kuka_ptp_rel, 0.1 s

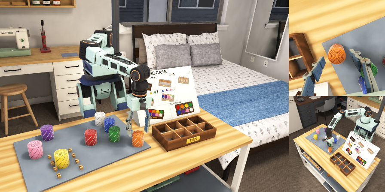R joints 38 88 82 63 -85 84 27, 665 -88 870, 0 0 -100, -6 -100 0, 76. Torso joints 397. Base. Camera 1470 -558 1474, -77 48 -42, 51 86 4

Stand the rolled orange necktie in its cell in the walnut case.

PTP_REL {A1 0.01, A2 0.16, A3 -0.23, A4 0.03, A5 -0.04, A6 -0.28, A7 0.02}
